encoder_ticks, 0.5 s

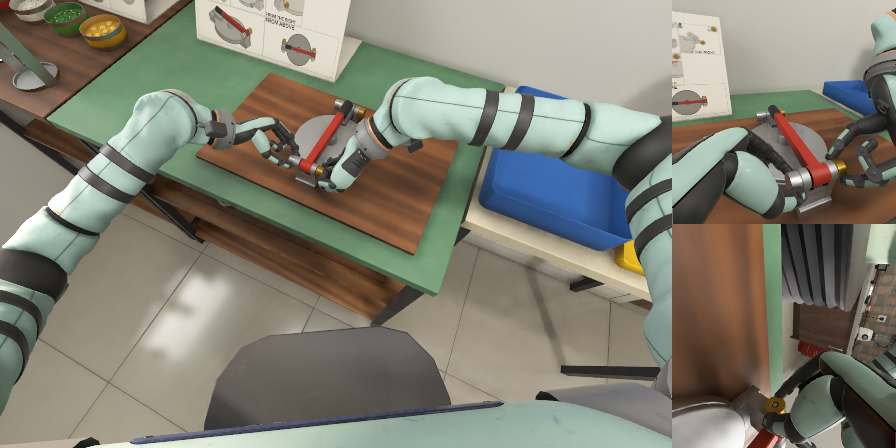R joints 71 52 -68 107 116 -53 -100, 468 -15 66, 53 52 -67, -83 50 -26, 8, tips 12 24 104, 14 52 105, 5 37 57. L joints 47 39 -33 95 104 -67 41, 505 43 68, -41 -61 -68, -85 52 4, 8, tips 14 -25 104, 13 -54 105, 6 -37 57. Torso joints 204. Base. Head -5 54. Camera 153 -6 503, 43 -5 -90, -8 -100 2
2853,2636,1277,3261,3373,1441,912,8,12,24,104,14,52,105,5,37,57,2577,2490,1674,3127,3226,1282,2515,8,14,-25,104,13,-54,105,6,-37,57,204,0,0,2048,1992,2665

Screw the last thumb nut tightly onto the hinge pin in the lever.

2784,2608,1361,3192,3520,1367,842,12,12,20,104,14,53,104,5,37,57,2516,2473,1715,3153,3198,1357,2400,10,15,-24,104,13,-55,105,5,-37,58,204,0,0,2048,1992,2663
